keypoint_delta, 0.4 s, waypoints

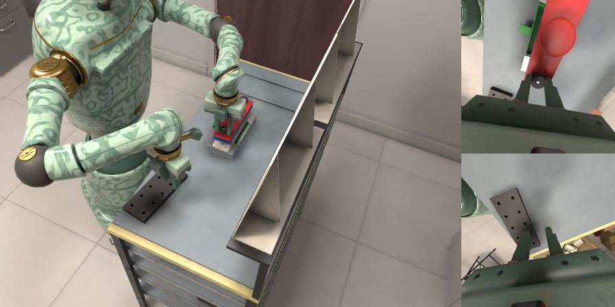R -120 856 604, 0 100 0, 77 0 -64, 30. L 18 865 807, -1 100 0, 95 1 -33, 27. Base. Camera 984, 3 77 63, 100 -4 0

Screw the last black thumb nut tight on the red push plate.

R500500500 L499502500468499479530500521 B500500500
